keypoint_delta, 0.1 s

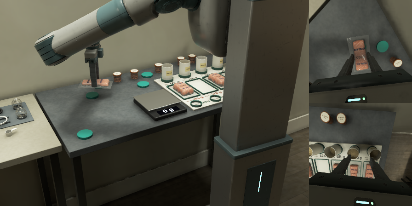R 367 624 1825, 0 100 0, 92 0 40, 75. L -278 681 1502, -1 100 3, 3 -3 100, 49. Base. Camera 761, -1 47 88, 100 1 0

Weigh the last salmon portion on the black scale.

R500500500500500500500500500 L543495488511501476492499516 B500500500
